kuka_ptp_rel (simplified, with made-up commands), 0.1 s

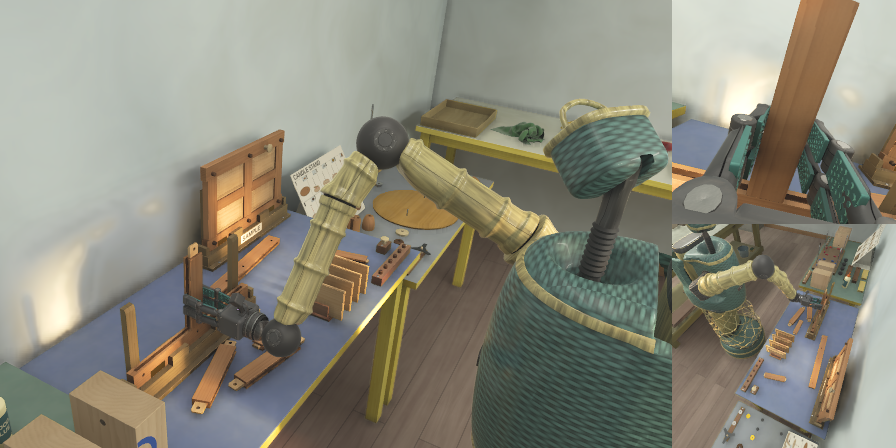R joints 120 -7 36 106 23 86 148, 837 126 161, 100 -1 3, -1 -100 0, 41. Torso joints 529. Base. Camera 88 1049 995, 36 -81 -46, -89 -45 8

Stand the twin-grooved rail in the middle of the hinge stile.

PTP_REL {A1 0.11, A2 0.03, A3 0.08, A4 0.07, A5 0.04, A6 0.01, A7 -0.07}
GRIP(55.9)
